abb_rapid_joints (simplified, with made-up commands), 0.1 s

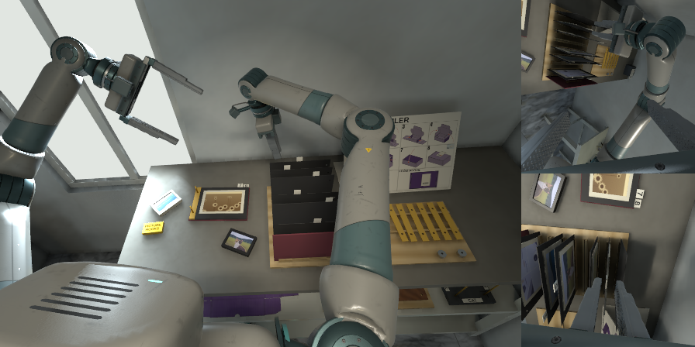R joints 100 27 -96 74 93 -103 -34, 705 -241 250, -7 -22 -97, 98 -18 -3, 23. L joints 93 26 -56 80 129 -85 -101, 597 -4 513, -25 -80 -54, 35 -60 72, 127. Torso joints 732. Base. Camera 19 -142 907, 67 -3 -74, -12 -99 -6
T_ROB_R: MoveAbsJ [100.2,27.1,-96.1,73.9,92.9,-102.7,-34.4], v10, fine, tool0;
T_ROB_R: g_MoveTo 22.7;
T_ROB_L: MoveAbsJ [93.1,26.5,-56.4,80.1,129.4,-84.7,-101.1], v10, fine, tool0;
T_ROB_L: g_MoveTo 126.9;
Set_torso [732.4];
Set_base [0.0,0.0,0.0];

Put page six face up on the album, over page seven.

T_ROB_R: MoveAbsJ [98.4,30.2,-97.7,76.9,90.8,-100.4,-38.6], v300, fine, tool0;
T_ROB_L: MoveAbsJ [93.1,26.5,-56.4,80.1,129.4,-84.8,-101.1], v10, fine, tool0;
Set_base [-0.1,-0.2,0.0];
